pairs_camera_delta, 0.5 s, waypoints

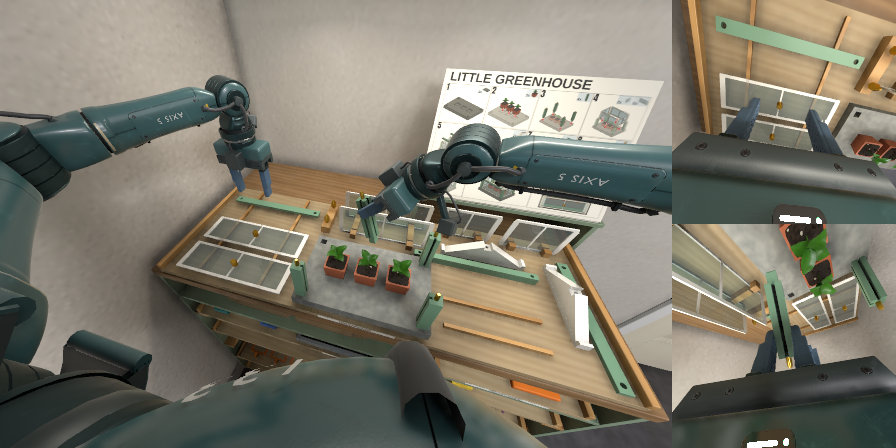R 66 -31 474, -53 29 80, -57 57 -59, 21. L -203 -88 583, 0 72 70, 96 20 -20, 64. Base. Camera 490, 0 -72 -70

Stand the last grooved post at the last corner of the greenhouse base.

R: position x=-87 y=+7 z=+57 rotation rx=+8.5 ry=-25.1 rz=-0.3 grip=-21 | L: position x=+0 y=+0 z=+0 | base forward=+0 left=+0 turn_left=+0.0
